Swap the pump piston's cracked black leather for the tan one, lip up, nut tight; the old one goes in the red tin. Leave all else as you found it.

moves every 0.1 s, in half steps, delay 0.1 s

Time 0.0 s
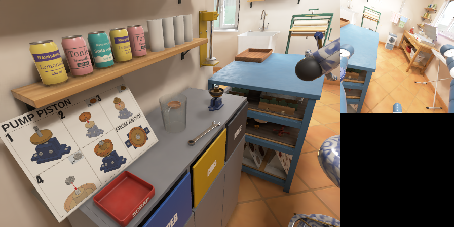C528 R650553441575507566565515425142t500418647i571541647m429541647e654496362

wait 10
Rt500506500i495497500m505497500
Rt500512500i490494500m510494500
Rt500511500i490494500m510494500
Rt500509499i491495499m509495499
Rt500506500i491495500m509495500
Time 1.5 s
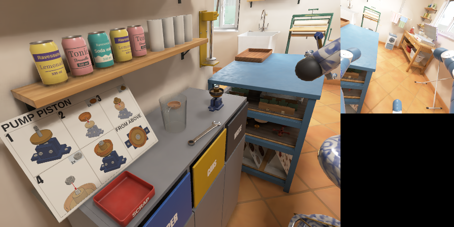C528 R650553441575507566565515425124t500430647i560535647m440535647e654496362

Rt500505500i490495500m510495500
Rt500506500i490494500m510494500
Rt500507500i490494500m510494500 B501501500
Rt500508500i490494500m510494500 B505507500
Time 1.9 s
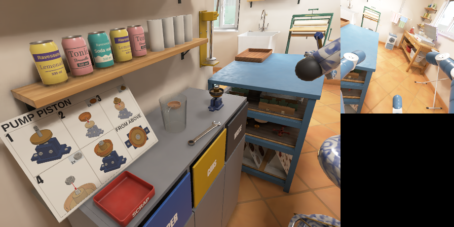C528 R650553441575507566565515425101t500437647i549528647m451528647e654496362

Rt500508500i490494499m510494499 B511516500
Rt500508500i490494495m510494495 B518526500
Rt500508500i490494491m510494491 B525534499
Rt500508500i489494487m511494487 B530542499
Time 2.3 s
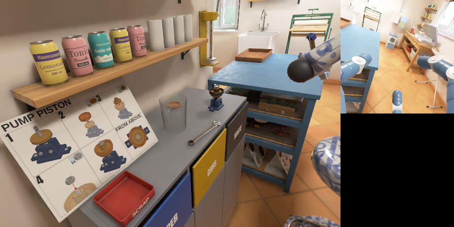C528 R641553438575508566565515425075t500447647i536521644m464521644e647496360

Rt500510496i490494490m510494490 B534548499
Rt500512492i490494495m510494495 B537552500
Rt500512489i492495498m508495498 B539554500
Rt500512490i496498500m504498500 B539555499
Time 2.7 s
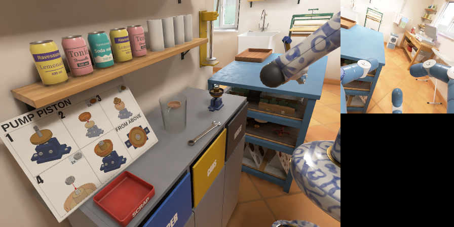C528 R617553432575508566565515425047t500461641i524514633m476514633e623496354

Rt500510494i497499500m503499500 B539554499
Rt500508497 B537551499
Rt500506499i499499500m501499500 B533546500
Rt500503500 B528540500
